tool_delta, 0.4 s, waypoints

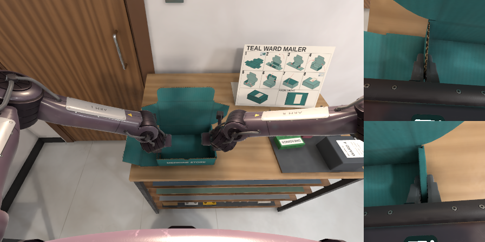R 130 648 394, -2 85 52, 100 0 3, 9. L -99 662 389, -2 87 50, 100 0 4, 2. Base. Head 0 53. Camera 689, 0 80 60, 100 0 0

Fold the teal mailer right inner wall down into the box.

R497499505501499499498 L496499503500502500498 B500500500 E499499
